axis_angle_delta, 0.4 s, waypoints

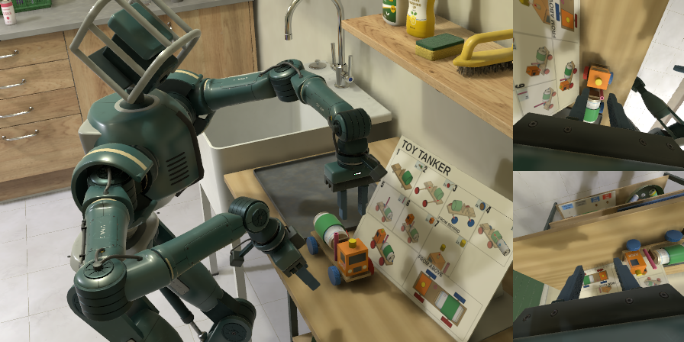R 446 -229 144, 45 28 -85, -52 85 1, 54. L 521 -57 192, 0 0 -100, -85 -52 0, 34. Base. Camera 652 -1309 1005, -23 84 -49, 97 22 -7

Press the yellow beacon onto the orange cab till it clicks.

done
